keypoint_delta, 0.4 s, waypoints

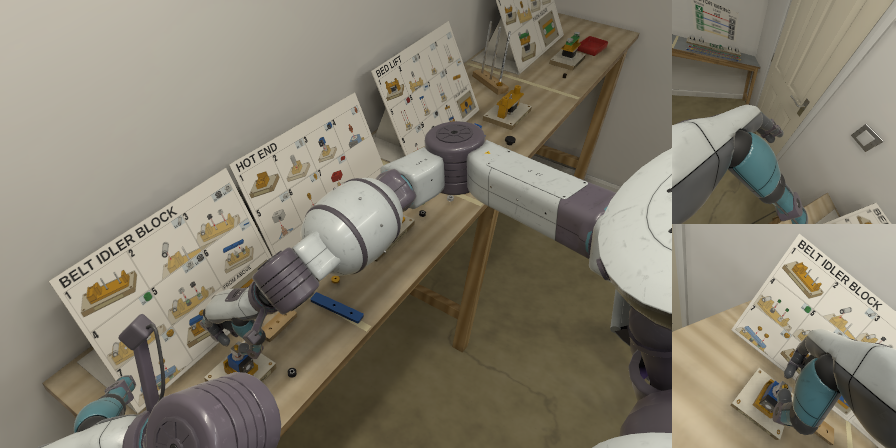R -188 929 717, 1 100 0, -87 1 50, 9, tips 24 37 134, 26 80 135, 9 54 93. L -288 594 346, -42 61 67, 74 -19 64, 119, tips 21 14 152, 30 -130 154, 6 -130 154. Base. Camera 1017, 0 65 76, 100 0 0

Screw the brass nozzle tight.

R499502500500499519502499480t500502499i500496500m500500500 L501499502500501499500500499 B500500500
